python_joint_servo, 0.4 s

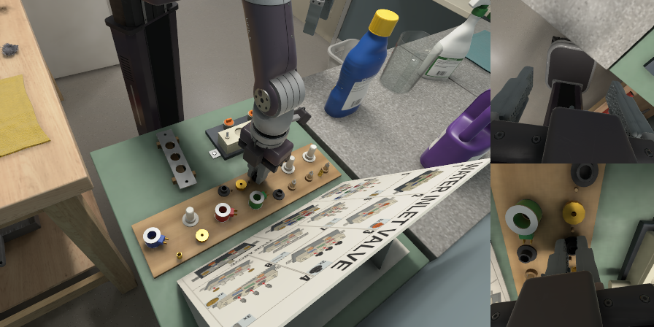R joints 22 55 27 70 0 28 81, 476 -358 28, 0 1 -100, -97 23 1, 14. L joints -22 29 14 107 0 30 22, 411 49 186, 0 0 -100, 0 -100 0, 94. Torso joints 835. Base. Camera 580 -714 536, -22 57 -79, 87 49 11
right.servo_j([0.386, 0.957, 0.479, 1.224, 0.006, 0.486, 1.409])
right.gripper.move(0.014)
left.servo_j([-0.380, 0.506, 0.253, 1.865, -0.001, 0.518, 0.381])
left.gripper.move(0.094)
torso.move(0.835)
base.move(0.000, 0.000, 0.000)

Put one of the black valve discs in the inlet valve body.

right.servo_j([0.383, 0.868, 0.480, 1.283, 0.006, 0.513, 1.414])
right.gripper.move(0.000)
left.servo_j([-0.379, 0.505, 0.253, 1.866, -0.001, 0.517, 0.380])
